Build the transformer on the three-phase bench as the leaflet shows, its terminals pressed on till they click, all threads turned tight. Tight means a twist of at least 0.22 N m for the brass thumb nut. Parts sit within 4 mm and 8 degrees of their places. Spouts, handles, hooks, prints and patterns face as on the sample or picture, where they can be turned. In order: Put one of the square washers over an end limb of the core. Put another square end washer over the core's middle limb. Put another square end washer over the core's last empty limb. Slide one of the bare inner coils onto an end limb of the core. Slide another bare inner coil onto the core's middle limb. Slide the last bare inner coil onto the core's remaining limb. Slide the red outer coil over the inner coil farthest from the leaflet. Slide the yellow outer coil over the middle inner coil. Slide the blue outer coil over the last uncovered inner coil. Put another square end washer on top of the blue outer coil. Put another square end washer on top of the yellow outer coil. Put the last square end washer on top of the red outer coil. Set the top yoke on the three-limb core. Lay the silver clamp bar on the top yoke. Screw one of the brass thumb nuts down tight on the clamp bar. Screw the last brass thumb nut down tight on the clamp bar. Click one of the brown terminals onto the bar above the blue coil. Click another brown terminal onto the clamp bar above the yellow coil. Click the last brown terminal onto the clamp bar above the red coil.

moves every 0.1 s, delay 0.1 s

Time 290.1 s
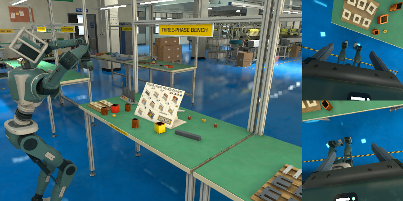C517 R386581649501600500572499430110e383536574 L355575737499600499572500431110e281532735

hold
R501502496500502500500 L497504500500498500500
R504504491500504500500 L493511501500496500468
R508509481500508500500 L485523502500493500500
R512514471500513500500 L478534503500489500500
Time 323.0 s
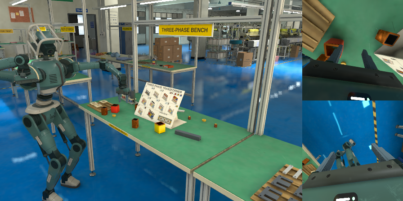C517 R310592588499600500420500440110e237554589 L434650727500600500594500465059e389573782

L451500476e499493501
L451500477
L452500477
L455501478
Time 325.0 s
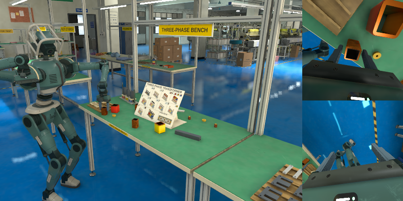C517 R310592588499600500420500440110e237554589 L398661710499600500594501465059e391574778

hold
hold
hold
hold
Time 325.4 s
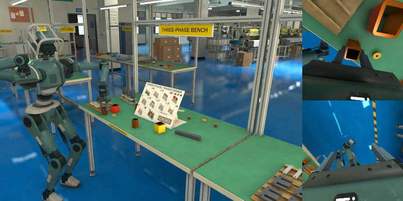C517 R310592588499600500420500440110e237554589 L398661710499600500594501465041e391574778

hold
L500498500500500500493
L500491501500500500504
L502480503500499500500
L506467509500497500500e495481512
L510458516500495500500
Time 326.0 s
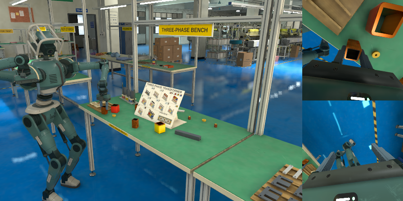C517 R310592588499600500420500440110e237554589 L398657711499600500594501465041e390573779

L516459525500492500500
L520466532500490500500
L525476539500488500500
L528484543500486500500
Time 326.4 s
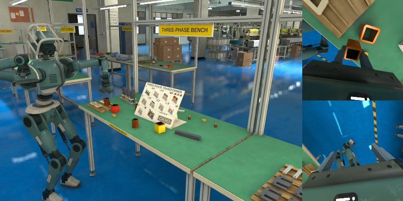C517 R310592588499600500420500440110e237553589 L404641720499600500597501475041e386565789

L529488546501485500500
L529489546501485500500e485499523
L529488546500486500500e485499521
L529488546500486500500e486498518
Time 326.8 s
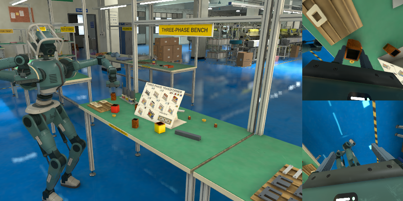C517 R310592588499600500420500440110e237553589 L416636738499600500600501496041e379565801

L529489547501485500500
L530489547501485499500
L529489546500485499500
L529488546500485500500
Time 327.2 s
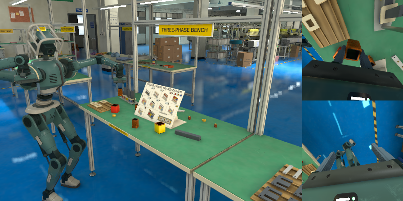C517 R310592588499600500420500440110e237554589 L429631758498600500598501517041e375565807

L529489546501485500500
L530490546501486500500
L529493545501486499500
L527496543500486499500
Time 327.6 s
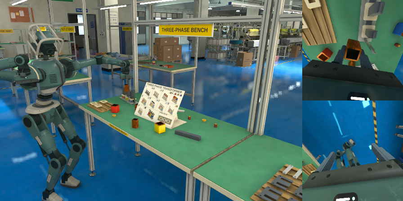C517 R310592588499600500420500440110e237554589 L441627777498600500592501538041e374566808

L521500533500489499500e509500490
L515502522501493500500e508499489
L508501511501497500500
hold
